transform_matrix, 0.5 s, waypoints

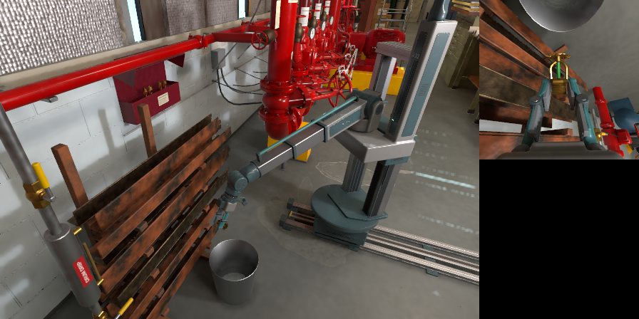R 880 252 538, 41 12 -90, -27 96 0, 26. Base. Camera 1011 1163 1464, -21 -82 -54, -97 25 0
matrix: -0.869 -0.273 0.414 0.880 -0.245 0.962 0.120 0.252 -0.431 0.003 -0.903 0.538; gripper: 0.026
base: 0.000 0.000 0.000

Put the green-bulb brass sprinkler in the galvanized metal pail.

matrix: -0.918 -0.316 0.238 0.865 -0.305 0.949 0.085 0.273 -0.253 0.006 -0.967 0.334; gripper: 0.000
